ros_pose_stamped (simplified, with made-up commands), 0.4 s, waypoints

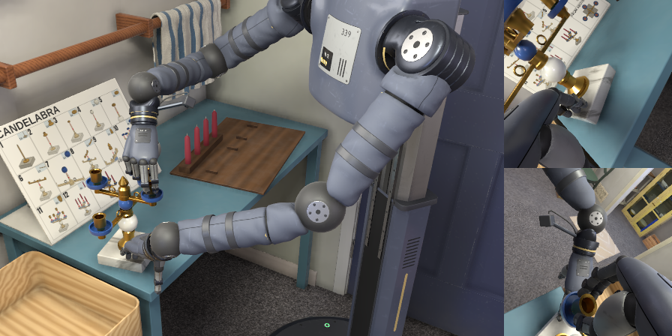R 495 -135 222, 0 0 -100, 35 94 0, 19, tips 15 29 124, 24 62 125, 6 64 125, -10 40 60, -21 40 54. L 533 -66 36, 11 -15 -98, -11 98 -16, 96, tips 15 12 123, 21 -106 124, 4 -106 125, -13 -107 122, -28 -104 102. Base. Camera 735 935 882, -36 -79 -49, -91 40 3
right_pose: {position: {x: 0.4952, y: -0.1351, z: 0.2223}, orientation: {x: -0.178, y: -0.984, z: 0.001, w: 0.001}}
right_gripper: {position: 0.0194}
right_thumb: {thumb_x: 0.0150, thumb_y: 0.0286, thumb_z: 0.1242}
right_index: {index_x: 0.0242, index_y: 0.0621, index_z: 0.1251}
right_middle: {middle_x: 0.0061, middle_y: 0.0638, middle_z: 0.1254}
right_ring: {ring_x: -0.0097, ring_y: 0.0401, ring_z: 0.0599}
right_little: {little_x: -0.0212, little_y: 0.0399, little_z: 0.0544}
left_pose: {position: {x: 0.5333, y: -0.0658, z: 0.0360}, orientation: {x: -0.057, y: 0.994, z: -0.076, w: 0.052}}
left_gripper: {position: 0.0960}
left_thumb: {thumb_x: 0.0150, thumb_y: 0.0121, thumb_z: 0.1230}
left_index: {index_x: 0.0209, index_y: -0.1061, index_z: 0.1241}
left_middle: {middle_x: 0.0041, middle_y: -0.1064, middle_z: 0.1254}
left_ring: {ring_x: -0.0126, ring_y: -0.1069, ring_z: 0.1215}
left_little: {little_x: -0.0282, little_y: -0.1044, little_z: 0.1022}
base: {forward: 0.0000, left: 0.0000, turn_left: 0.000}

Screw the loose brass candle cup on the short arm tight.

right_pose: {position: {x: 0.4947, y: -0.1349, z: 0.2220}, orientation: {x: -0.594, y: -0.805, z: 0.002, w: 0.002}}
right_gripper: {position: 0.0049}
right_thumb: {thumb_x: 0.0160, thumb_y: 0.0417, thumb_z: 0.1202}
right_index: {index_x: 0.0231, index_y: 0.0547, index_z: 0.1225}
right_middle: {middle_x: 0.0058, middle_y: 0.0567, middle_z: 0.1230}
right_ring: {ring_x: -0.0097, ring_y: 0.0411, ring_z: 0.0569}
right_little: {little_x: -0.0215, little_y: 0.0417, little_z: 0.0511}
left_pose: {position: {x: 0.5333, y: -0.0657, z: 0.0360}, orientation: {x: -0.058, y: 0.994, z: -0.076, w: 0.052}}
left_gripper: {position: 0.0959}
left_thumb: {thumb_x: 0.0150, thumb_y: 0.0120, thumb_z: 0.1231}
left_index: {index_x: 0.0208, index_y: -0.1051, index_z: 0.1239}
left_middle: {middle_x: 0.0041, middle_y: -0.1060, middle_z: 0.1251}
base: {forward: 0.0000, left: -0.0002, turn_left: 0.000}
